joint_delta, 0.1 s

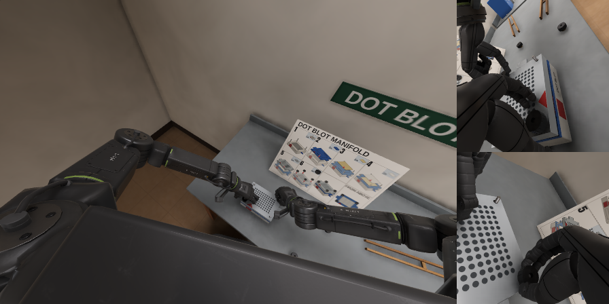R joints 53 52 -113 118 -4 -56 95, 361 -157 77, 0 0 -100, 97 24 0, 16, tips 10 24 104, 21 50 105, 6 54 106, -8 33 50, -18 33 45. L joints 58 30 -111 100 -120 24 167, 331 -10 71, 1 -4 -100, 3 100 -4, 66, tips 13 0 105, 20 -79 105, 6 -77 104, -9 -34 56, -18 -33 50. Torso joints 871. Base. Camera 119 18 749, 54 12 -83, 22 -98 0

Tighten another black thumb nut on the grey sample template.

R479493520505500448536485t508526489i497487495m499484492r500501499l500501499 L496482494478502518504505t500499500i500501501m500488503r500500499l501500500 T499 B500500500
